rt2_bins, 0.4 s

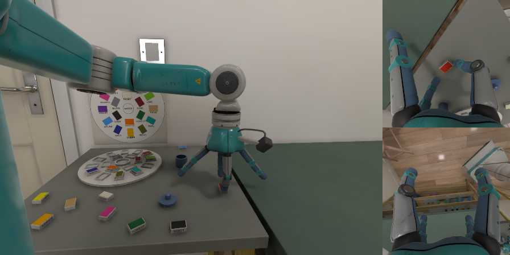R 360 -454 255, 0 0 -100, 0 100 0, 126, tips 0 -73 123, 72 0 123, 0 72 123, -72 0 123. L 433 296 30, 0 0 -100, -68 -73 0, 41, tips 0 28 123, 92 0 112, 0 -27 123, -96 0 108. Base. Head 49 15. Camera 139 70 246, 64 73 -25, 75 -66 0

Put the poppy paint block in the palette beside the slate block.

0 128 128 128 128 128 128 0 128 128 128 128 128 128 128 128 128 128 128 128 127 127 120 128 128 130 183 128 125 127 128 128 129 128 132 127 128 128 128 128 128 128 128 128
